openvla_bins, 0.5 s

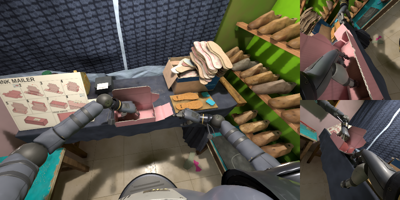R 171 127 714, -59 34 73, -72 -63 -29, 60, tips 15 -4 124, 15 97 125, 6 44 74, -10 40 66, -21 39 60. L -119 101 713, -3 52 85, -97 19 -15, 58, tips 13 3 124, 14 -96 126, 6 -44 73, -10 -41 65, -21 -40 58. Base. Head -10 50. Camera 1375, 0 -65 -76

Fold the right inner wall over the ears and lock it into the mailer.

101 87 105 124 104 76 161 128 128 128 128 128 128 128 128 128 128 128 128 128 128 128 128 128 128 128 128 128 156 128 128 128 128 128 128 128 128 128 128 128 128 128 128 128 128 128 128 128 128
